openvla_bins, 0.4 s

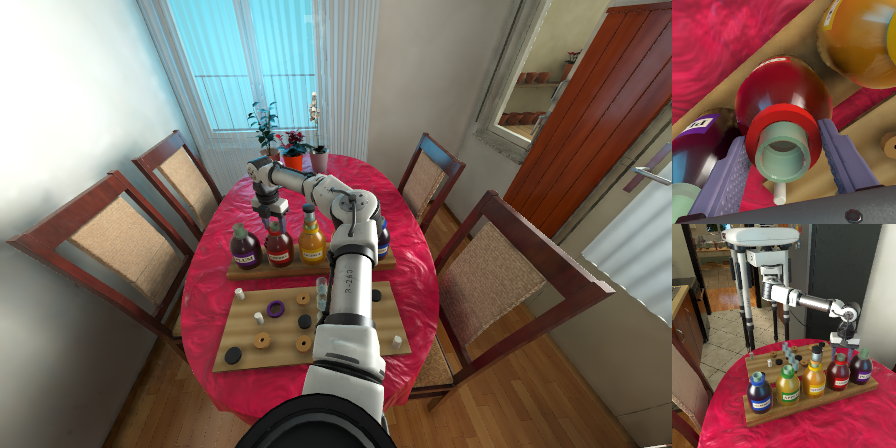R -213 14 789, 0 76 65, 93 23 -27, 55. Base. Head -11 40. Camera 1469, 0 -77 -64

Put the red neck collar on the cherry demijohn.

128 128 128 128 128 128 155 128 128 128 128 128
